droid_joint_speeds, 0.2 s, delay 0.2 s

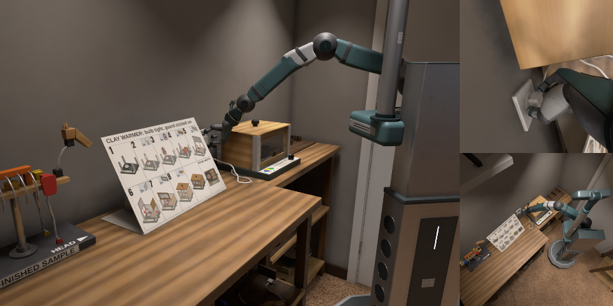R joints -71 62 70 7 169, 329 735 150, 21 95 -22, 8 -25 -97, 18, tips 13 29 122, 14 77 124, 6 46 63. Torso joints 778. Base. Camera -1063 799 471, 96 -12 -27, -12 -99 0

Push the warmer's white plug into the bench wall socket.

[0.00, -0.02, 0.04, -0.02, 0.00, 0.77, -0.006, -0.073, 0.021, -0.011, 0.099, 0.021, 0.000, 0.000, 0.000, 0.000, 0.000, 0.000, 0.00]
